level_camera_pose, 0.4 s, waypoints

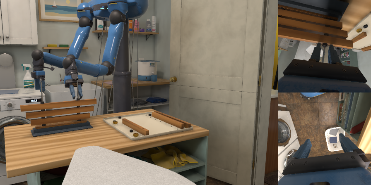R -663 243 1671, 0 100 0, 62 0 -79, 94. L -331 232 1333, 32 74 -59, 88 0 48, 28. Base. Camera 1245, 0 16 99, 100 0 0
R334561668500600500562500421094 L417558583532574441588500548028 B500500500

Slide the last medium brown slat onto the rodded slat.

L421556593530577444588500547024
